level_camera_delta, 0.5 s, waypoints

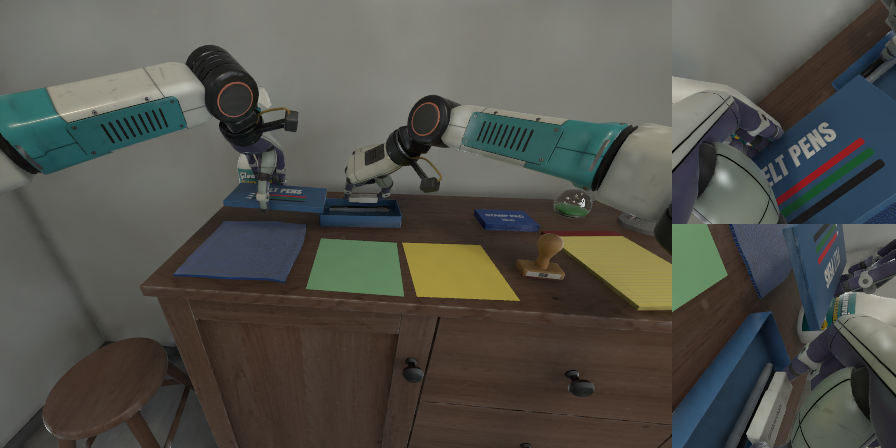R 59 238 562, 3 82 58, -100 0 5, 31, tips 14 12 122, 15 84 123, 7 33 70, -8 28 64, -17 31 56. L -122 210 510, 0 100 0, -9 0 -100, 90, tips 15 6 123, 21 -100 120, 4 -98 123, -12 -98 120, -28 -93 102. Camera 299, 0 48 88, 100 0 0

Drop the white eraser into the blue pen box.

R498515500500500500484t501515498i501486500m500500500r500500499l500500500 L500500500500500500485t499475501i500507502m501511501r500502500l500499500
